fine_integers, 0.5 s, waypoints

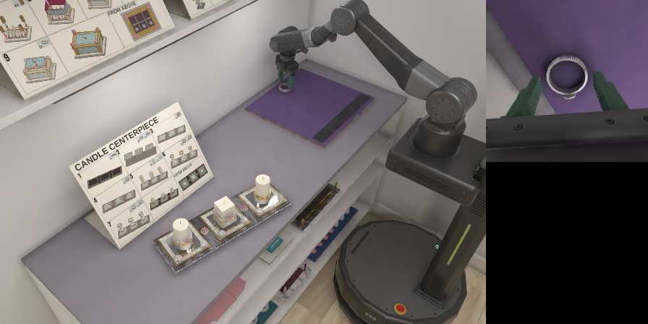R 766 -114 42, 0 0 -100, -95 33 0, 66. Base. Camera -152 1282 1107, 47 -56 -68, -77 -64 -1
76568,-11393,4161,-18222,25573,-64,6615,0,0,0

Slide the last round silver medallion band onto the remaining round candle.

76549,-11391,2636,-18290,25532,-23,6615,1,-1,1
